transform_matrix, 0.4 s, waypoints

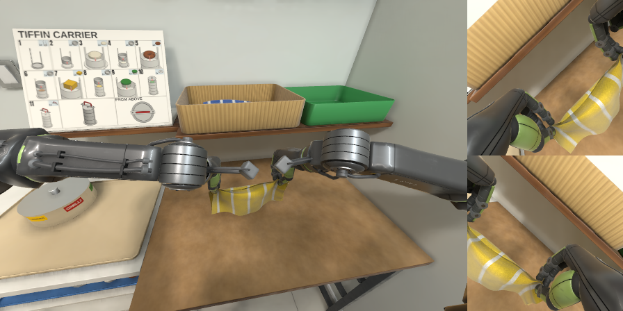R 433 -199 995, 16 3 -99, 98 15 16, 0, tips 16 34 124, 23 51 124, 7 46 125, -10 43 56, -22 42 51. L 432 -7 990, 14 -2 -99, -97 19 -14, 0, tips 18 -37 124, 23 -52 125, 3 -46 125, -10 -43 56, -22 -42 51. Base. Head -9 34. Camera 109 -15 1317, 81 -12 -57, -15 -99 0
right matrix: -0.154 0.976 0.156 0.433 0.988 0.152 0.026 -0.199 0.002 0.158 -0.987 0.995; gripper: 0.000; thumb: 0.016 0.034 0.124; index: 0.023 0.051 0.124; middle: 0.007 0.046 0.125; ring: -0.010 0.043 0.056; little: -0.022 0.042 0.051
left matrix: -0.191 -0.971 0.141 0.432 -0.982 0.189 -0.024 -0.007 -0.003 -0.143 -0.990 0.990; gripper: 0.000; thumb: 0.018 -0.037 0.124; index: 0.023 -0.052 0.125; middle: 0.003 -0.046 0.125; ring: -0.010 -0.043 0.056; little: -0.022 -0.042 0.051
base: 0.000 0.000 0.000
head: -0.149 0.602

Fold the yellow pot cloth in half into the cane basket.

right matrix: -0.154 0.969 0.194 0.426 0.988 0.151 0.029 -0.193 -0.001 0.196 -0.981 1.023; thumb: 0.017 0.050 0.118; index: 0.021 0.045 0.122; middle: 0.005 0.039 0.121; little: -0.021 0.041 0.051
left matrix: -0.184 -0.966 0.180 0.426 -0.983 0.182 -0.028 -0.002 -0.006 -0.182 -0.983 1.018; thumb: 0.017 -0.053 0.118; index: 0.021 -0.043 0.122; middle: 0.005 -0.039 0.121; little: -0.021 -0.041 0.051
